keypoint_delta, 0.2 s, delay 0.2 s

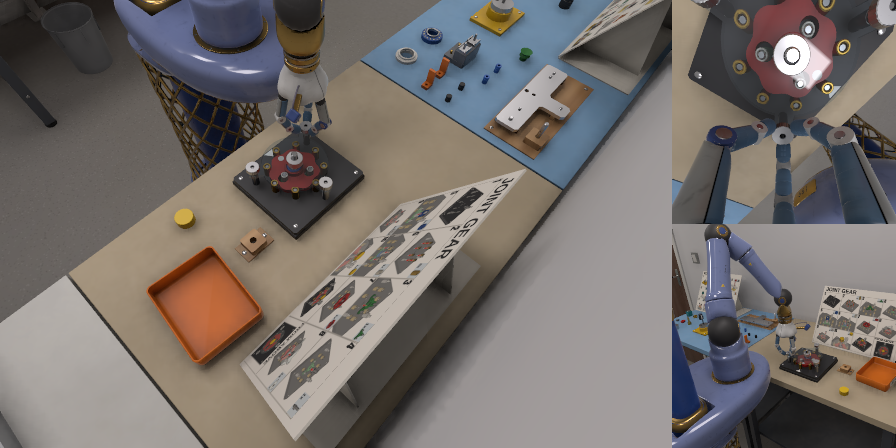R -45 591 543, -1 100 -1, -79 0 61, 21, tips 0 -19 146, 15 8 145, -17 9 146. Base. Camera 1517, 3 88 47, 100 -3 0

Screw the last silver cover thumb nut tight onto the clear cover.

R500500500511500506489500494t500497500i503501500m497501500 B500500500
